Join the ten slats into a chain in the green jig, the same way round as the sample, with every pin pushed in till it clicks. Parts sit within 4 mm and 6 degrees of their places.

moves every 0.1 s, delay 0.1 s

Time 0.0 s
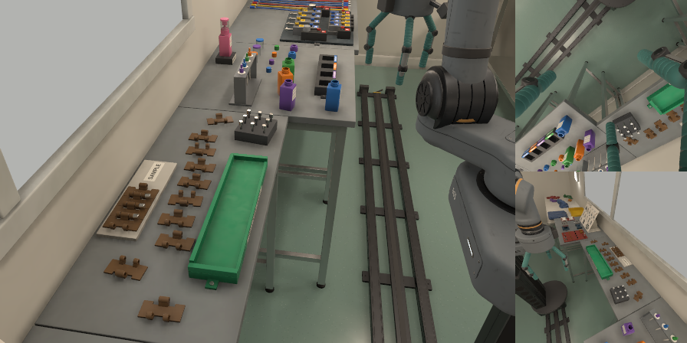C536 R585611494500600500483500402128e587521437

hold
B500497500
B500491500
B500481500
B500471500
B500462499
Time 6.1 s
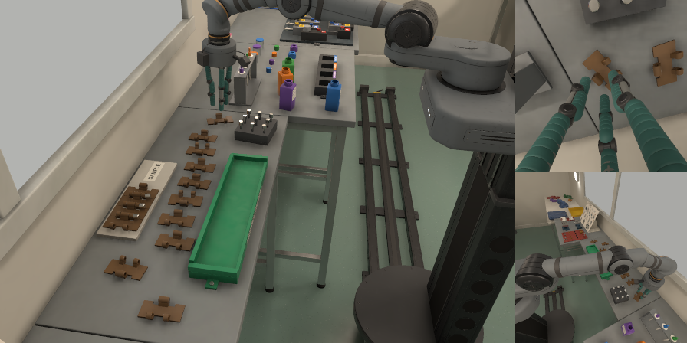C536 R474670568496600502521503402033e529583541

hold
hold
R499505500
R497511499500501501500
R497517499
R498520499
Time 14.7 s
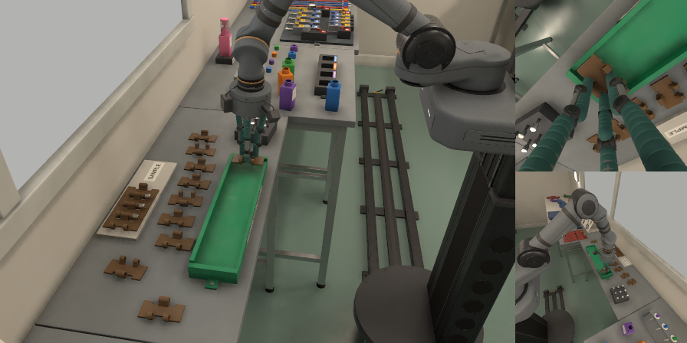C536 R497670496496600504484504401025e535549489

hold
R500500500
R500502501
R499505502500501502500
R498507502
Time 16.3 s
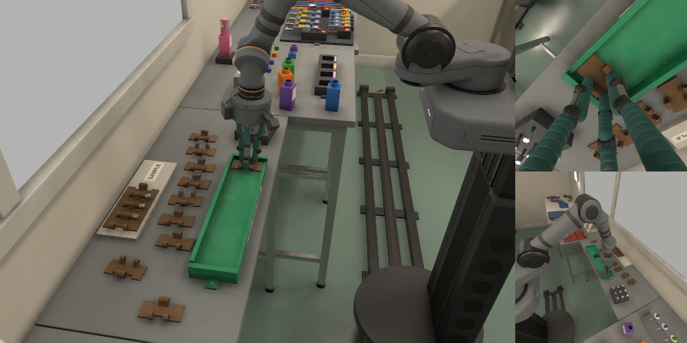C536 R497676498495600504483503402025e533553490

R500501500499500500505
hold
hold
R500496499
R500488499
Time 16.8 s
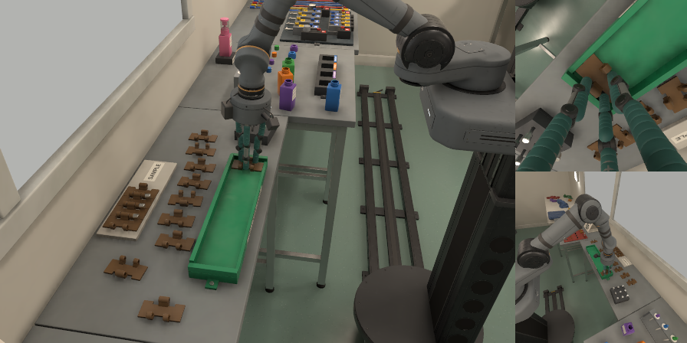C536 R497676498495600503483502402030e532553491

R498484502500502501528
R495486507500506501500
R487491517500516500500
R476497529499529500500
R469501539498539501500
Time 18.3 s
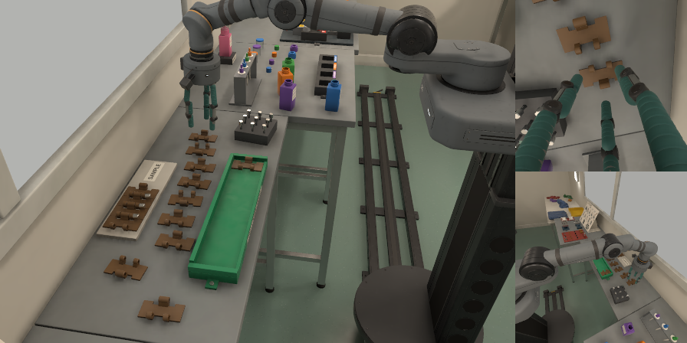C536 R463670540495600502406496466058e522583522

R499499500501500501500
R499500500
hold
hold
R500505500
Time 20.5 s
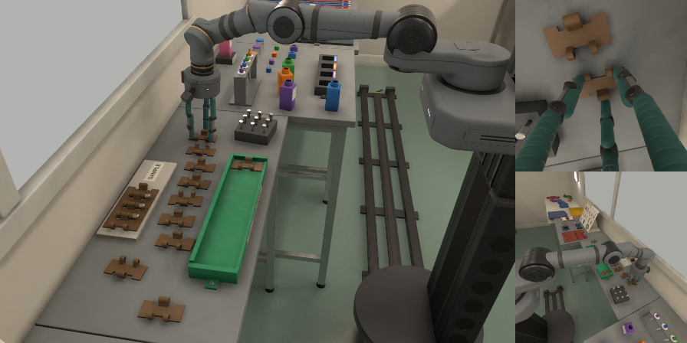C536 R463681540494600501406494466051e522592522

R500500500500500500504
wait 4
R500493500
R500485500
R501475500
R502471498
R507478489
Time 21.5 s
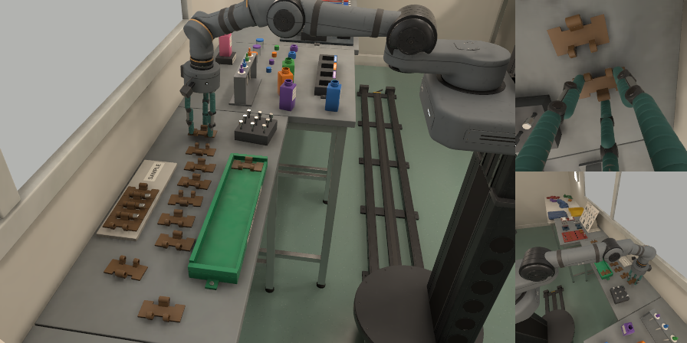C536 R462675540493600501406494466050e522586522

R513489479500499500500
R519497467
R524499459
R527501456
R527501456
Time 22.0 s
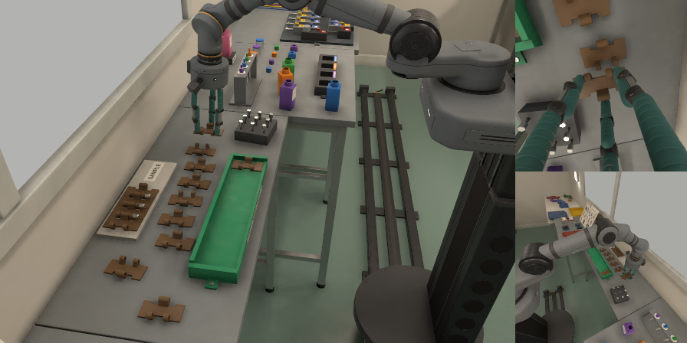C536 R470668527492600501407493465050e526567511

R527501456e512482465
R527501456e512486465
R527502455e512486467
R526501456e511486469
R525501459
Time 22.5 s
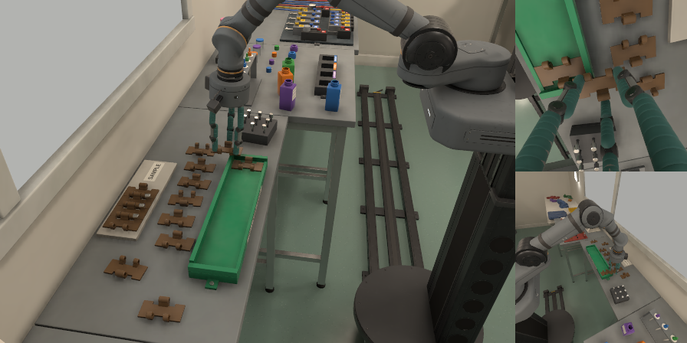C536 R484669503492600501406493465050e533556493

R523501461
R518501470
R511500481500500499500
R505500492
hold
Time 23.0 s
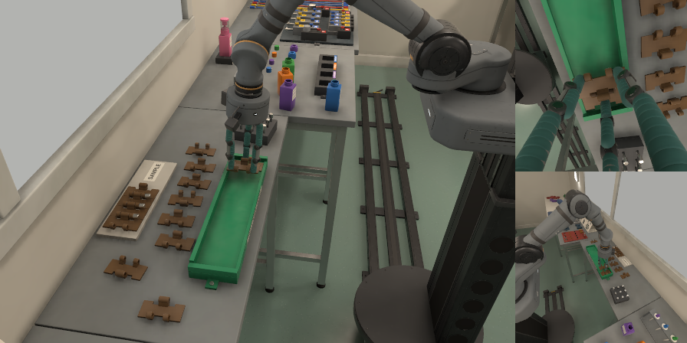C536 R495669485493600502406494465050e538551480

hold
hold
R499503501
R499507502
R499510504
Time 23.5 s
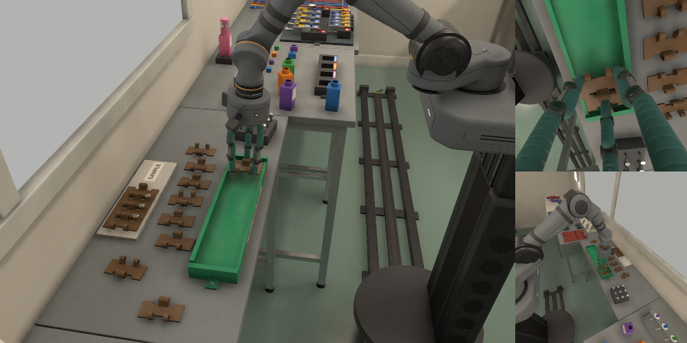C536 R495670484493600501406494465050e538551480

R500510505
R500508504
R501507503
R500505502
R500503502
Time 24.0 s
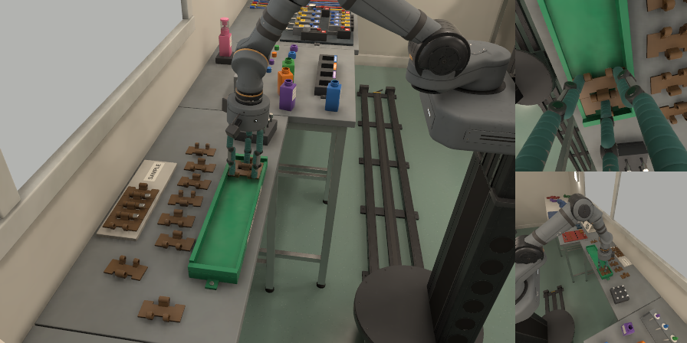C536 R495675486493600501406494465050e536554481

R500502501
hold
hold
R500501500500500500510
R500501500500500500506
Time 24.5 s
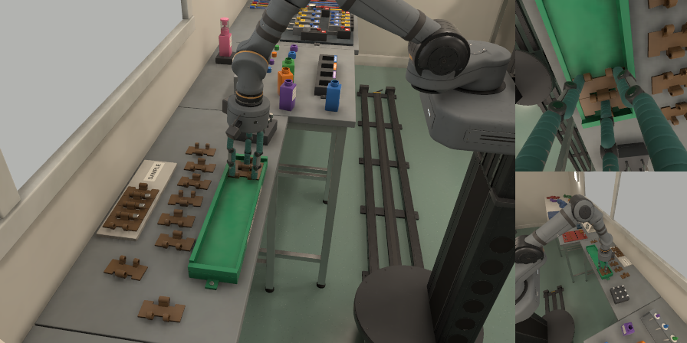C536 R495676487493600501406494465050e535555481

hold
hold
R500499499
R500493500
R500487500500501500500
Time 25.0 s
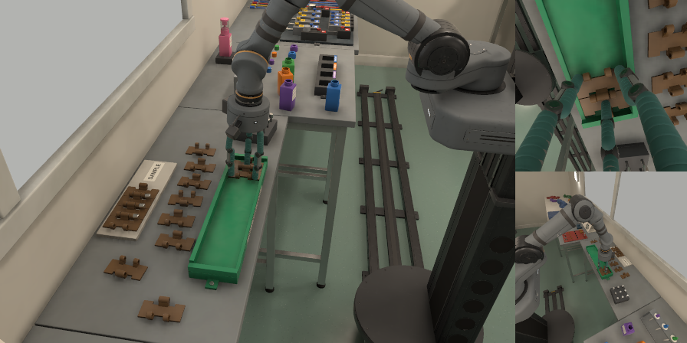C536 R495675487493600501406494466057e535555482

R498484503500503500500
R494487507500507500503
R483493517499517500503
R475499526499528499500
R469502534498536499500
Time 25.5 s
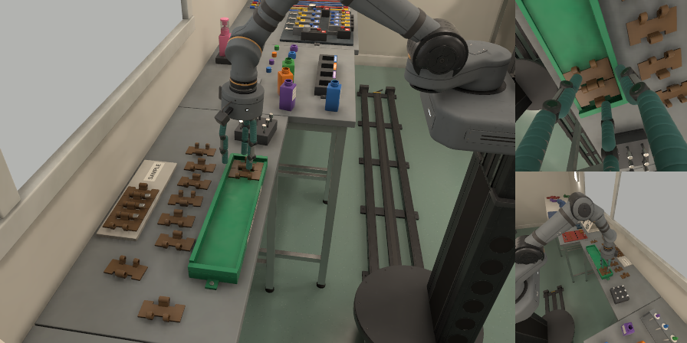C536 R490669492494600502401494484059e536552484

R465502537498541499500
R464501538499541499500
R464502537499537499500
R465502536499528500500
R467501534499518501500
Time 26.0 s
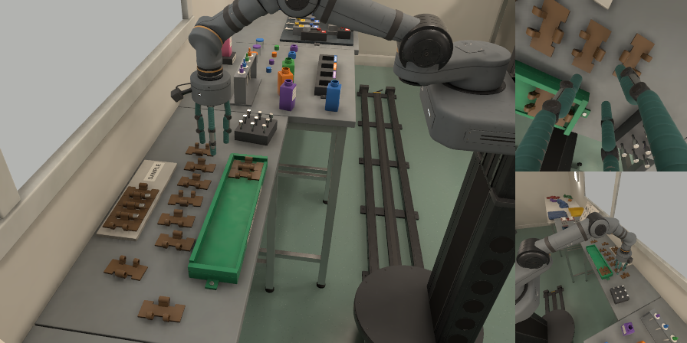C536 R472670512499600502415498553059e526568498

R475500526499508501500
R484500516499502501500
R491500506
R496500501
hold
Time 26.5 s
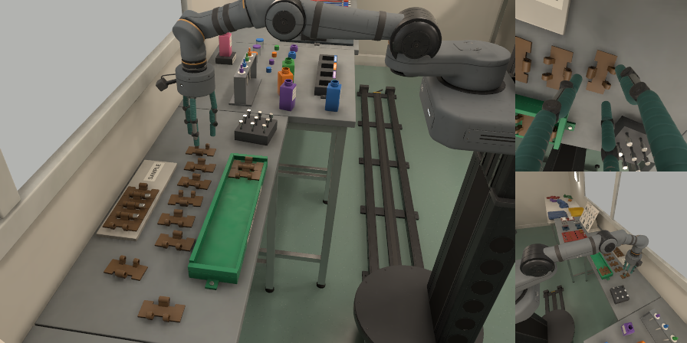C536 R463671522499600500422499563060e520585510

hold
R500505501
R501511501
R500518500
R500520499
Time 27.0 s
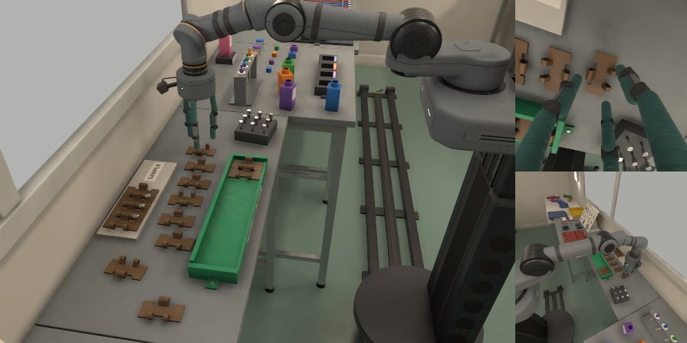C536 R463673522499600500422499562060e520586510

R500518500500501501500
R499513500
R499507500
R499502500
hold
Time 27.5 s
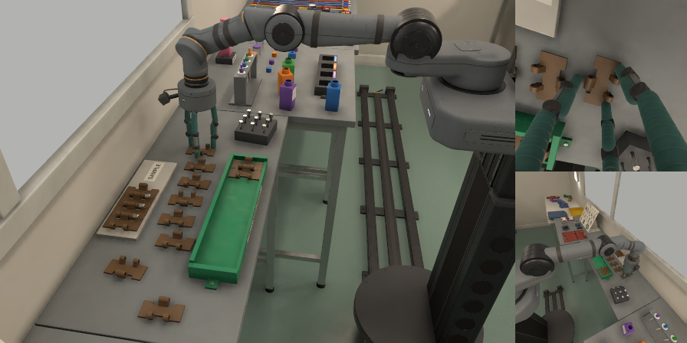C536 R463681522498600500422498563060e520591510

R500500500500500500485
R500500500
hold
hold
hold
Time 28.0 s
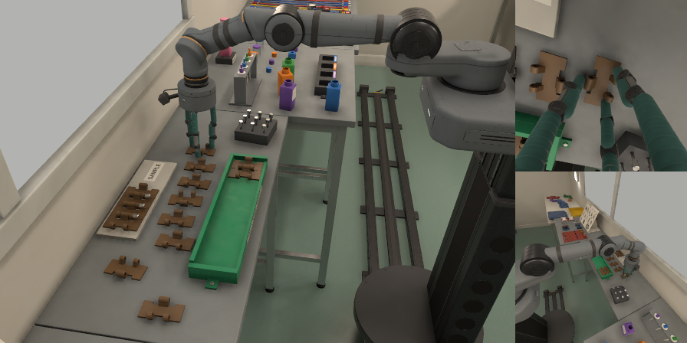C536 R463681522498600500422498563050e520592510

R500500500500500500493
R500500500500500500504
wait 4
R500492500
R500483500
R501473499500498500500
R502470498500496499500
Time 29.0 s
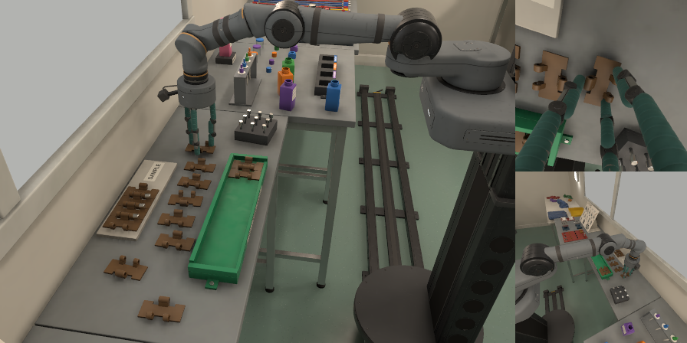C536 R462677522498600500422498563050e520588509

R504479494500487499500
R507492490500476500500
R511499484500466500500
R514499479500459500500
R516500476500455500500
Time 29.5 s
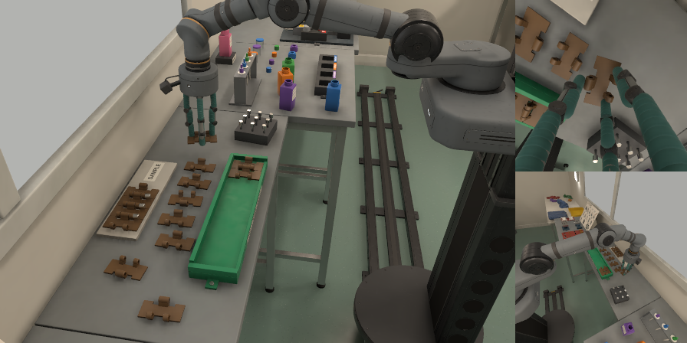C536 R465669518498600500408498540050e522576506

R517500475500453500500
R517501474500454500500
R517501474500454499500
R517501474500454499500
R517500475500454500500
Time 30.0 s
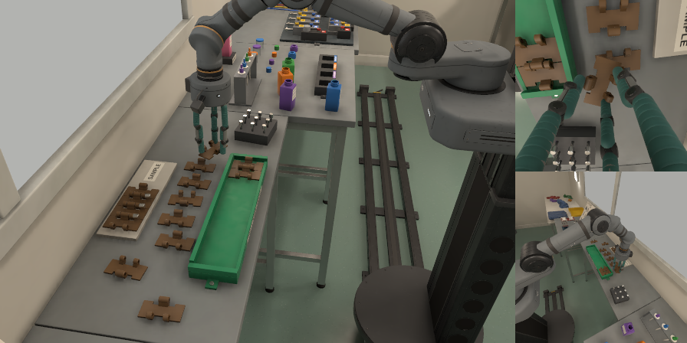C536 R474669503498600499414498448050e525563498

R517500475500454500500
R517500475500454499500
R517501475500454499500
R517501475500454499500
R517501475500454500500
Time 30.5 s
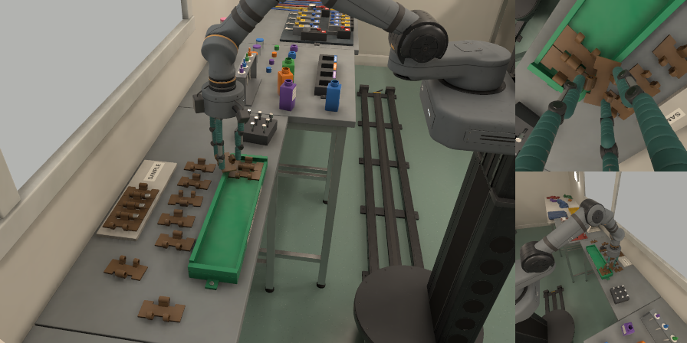C536 R483669490499600499485499401050e528556490

R516500475500454500500
R515500478500456499500
R513501482500459499500
R509501487500469500500
R505500492500481500500
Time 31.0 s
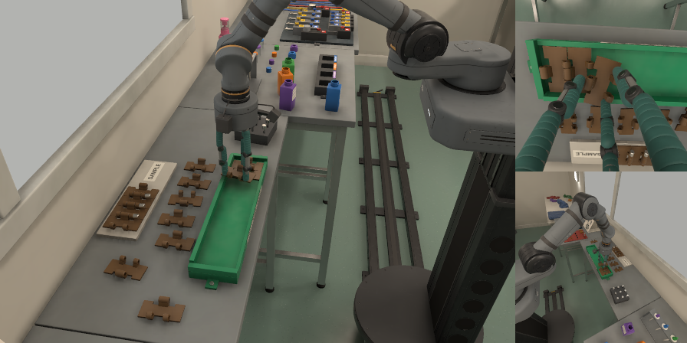C536 R492670477500600500564499423050e531552483

R502500496500491500500
hold
hold
hold
R500503501499500499500
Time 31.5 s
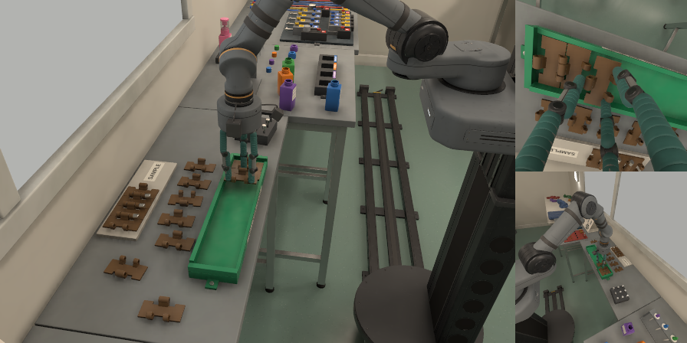C536 R493670475500600500577500436050e532552481

R500506502499500498500
R500509503
R500510504
R500509504
R500507503
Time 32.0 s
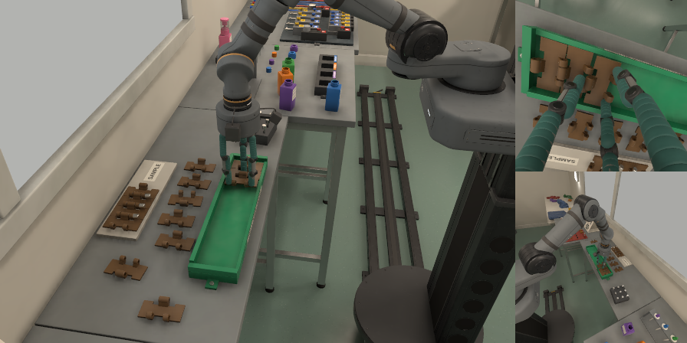C536 R493674476502600499577498436050e530555483

R500504503
R500502503
R501502502
R500502500
hold
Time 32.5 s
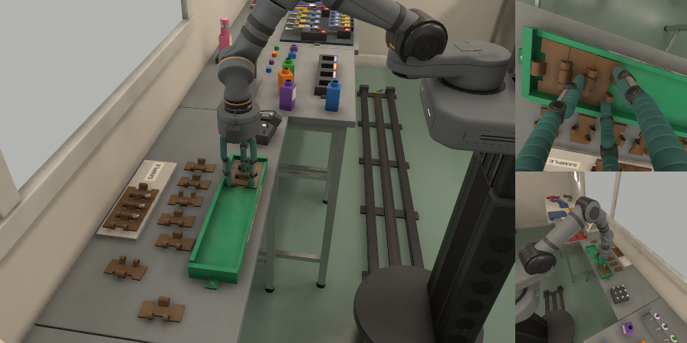C536 R493676477502600499577498436050e529556483

hold
R500501500500500500510
R500501500499500500506
hold
hold
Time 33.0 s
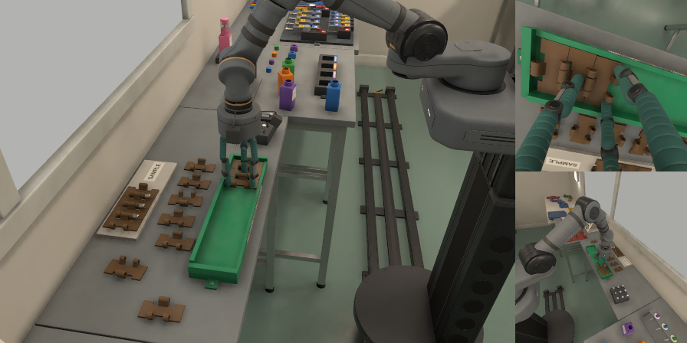C536 R493676477501600499577498436056e529556483

R500496500
R500489500
R498485501
R495486504501499500503
R486490511501498500503
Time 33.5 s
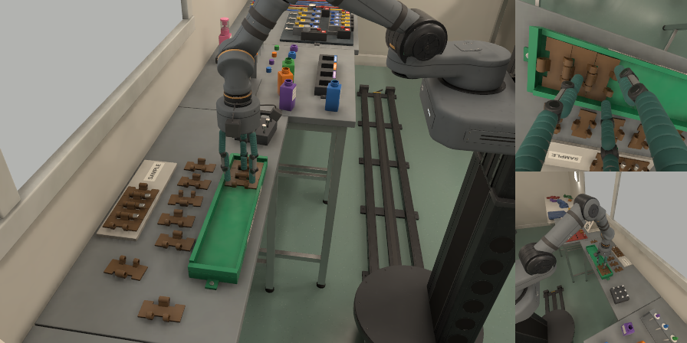C536 R493671478501600498577498436056e530554484

R476497520
R467501529
R461502533
R460502533500500501500
R461502532501500502500
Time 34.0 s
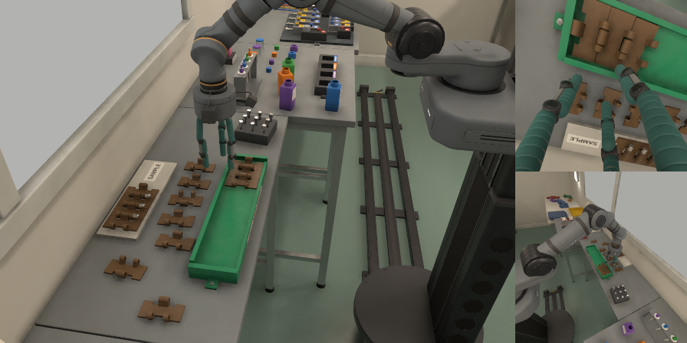C536 R477670491502600499578498437059e525562492

R466501527
R476500518
R486500510
hold
hold
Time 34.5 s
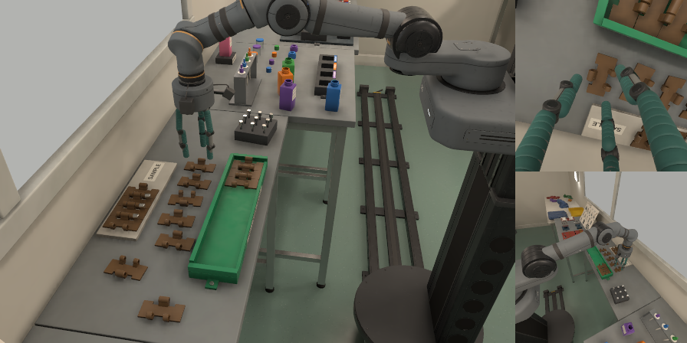C536 R464671502501600500578499437059e520579500

R498499499
hold
hold
R499505499500500501500
R498511499
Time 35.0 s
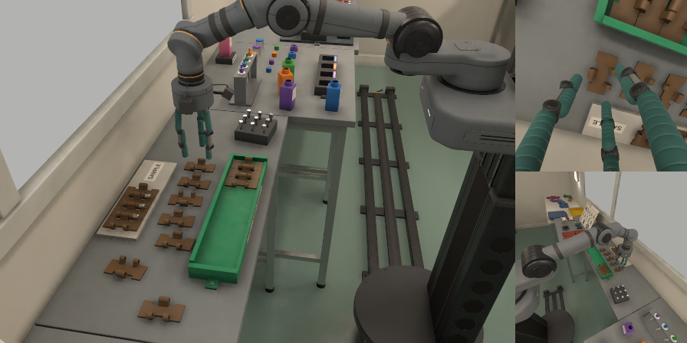C536 R464671502500600500578500437059e520579500

R499518499
R499521500
R499518500
R499513500
R499507501
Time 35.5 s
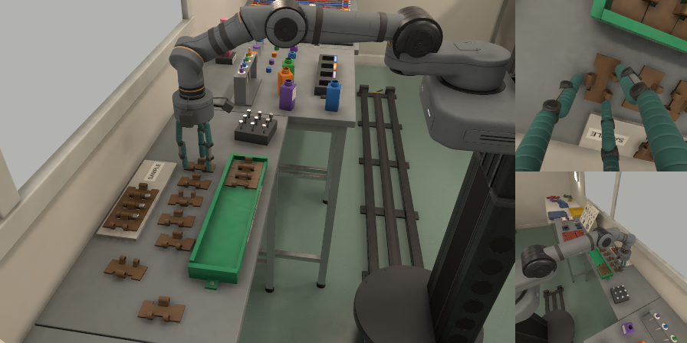C536 R463680501500600500578500437059e519585499

hold
R500500500
R500500500500501500485
R500500500
hold
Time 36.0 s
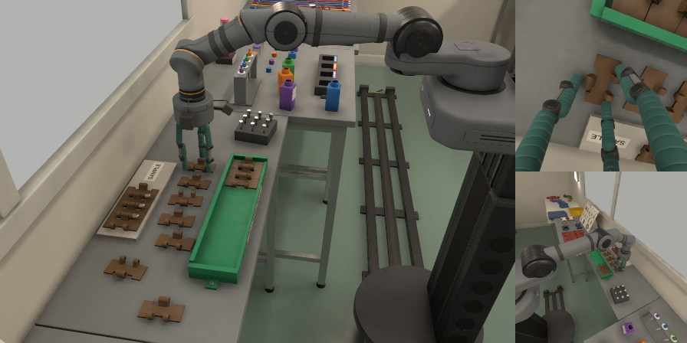C536 R463681502500600500577500436058e519587499

hold
hold
hold
R500500500500500500493
R500500500500500500504
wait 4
R500492500
R500483500
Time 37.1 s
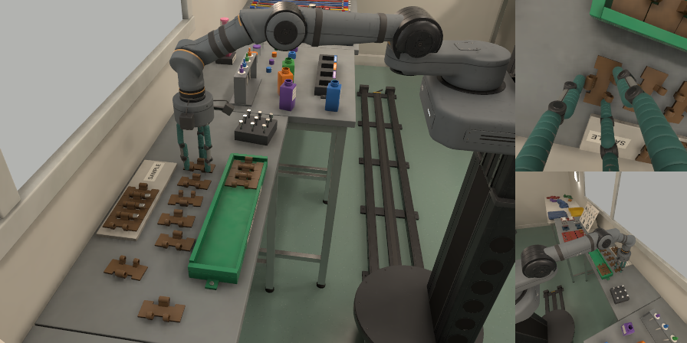C536 R463681502500600500577500436050e519587500

R501474499
R503471497
R510479488
R518491478
R526499467
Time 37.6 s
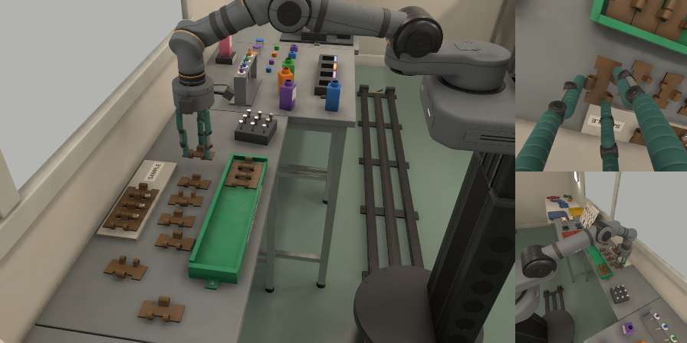C536 R465669500500600500577500436050e521575498

R531501460
R534501457
R534501459
R533502460e513481469
R531502462
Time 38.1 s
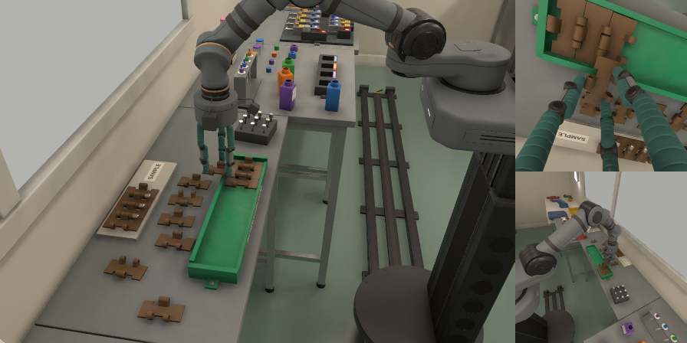C536 R481669479499600500577501436050e527559485

R523501471
R515500482
R507500493
hold
hold
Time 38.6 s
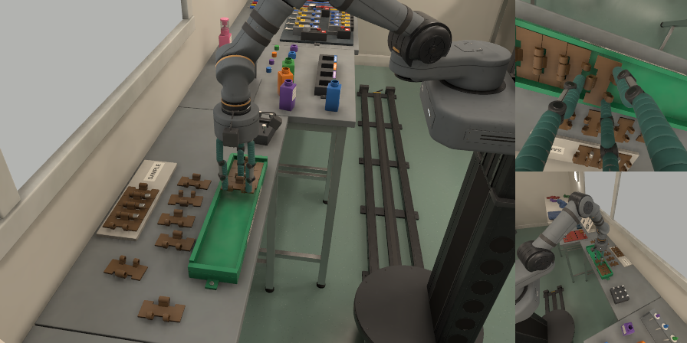C536 R492670465500600500577500436050e532554474

hold
R500504501
R499507502499498500500
R499509503
R499510504
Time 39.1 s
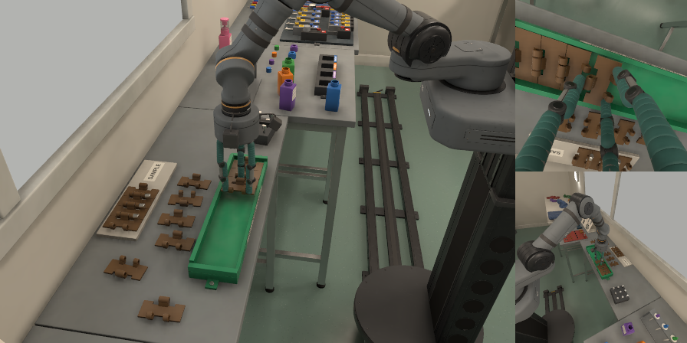C536 R491671466500600500578500437050e531555475

R500509504
R500506503
R500504502
R500503502
R500502502
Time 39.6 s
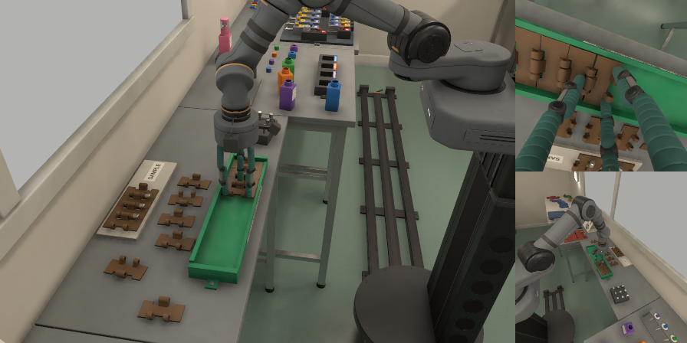C536 R491676468500600499578499438050e529557476

R500502501
hold
hold
R500501500500500499510
R500501500500500499506
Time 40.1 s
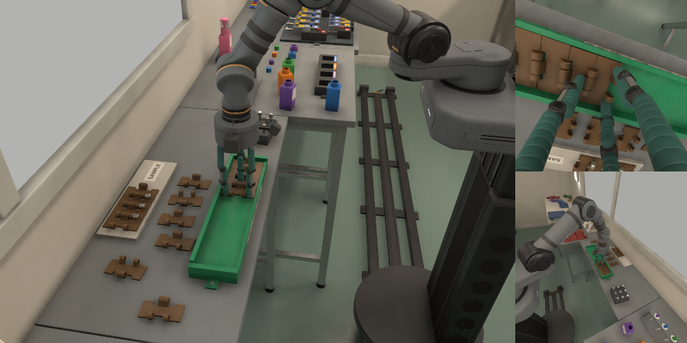C536 R491676468500600499578500438050e529557476

hold
hold
R500497500
R500491500
R498486501500501500500
